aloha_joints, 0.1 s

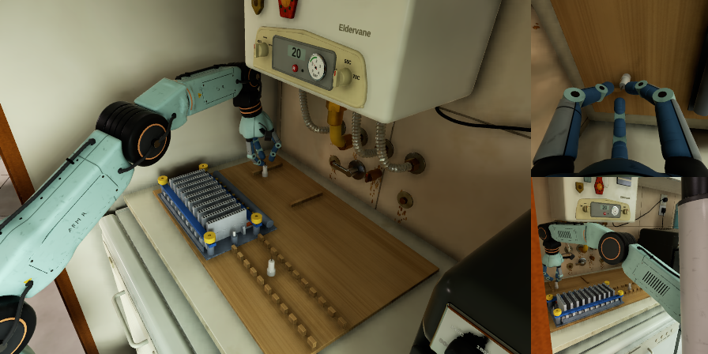R joints -23 43 38 -14 76 -114, 656 227 71, 24 -7 -97, -72 66 -23, 20, tips 0 -18 147, 16 9 146, -15 9 146. Torso joints 105. Base. Camera 119 -526 580, 50 69 -53, 82 -58 1
[-0.407, 0.754, 0.663, -0.252, 1.333, -1.986, 0.14, 0.000, -0.018, 0.147, 0.016, 0.009, 0.146, -0.015, 0.009, 0.146, 0.105, 0.000, 0.000, 0.000]

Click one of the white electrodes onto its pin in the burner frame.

[-0.404, 0.742, 0.740, -0.258, 1.266, -1.975, 0.14, 0.000, -0.018, 0.147, 0.016, 0.009, 0.147, -0.015, 0.009, 0.146, 0.105, 0.000, 0.000, 0.000]
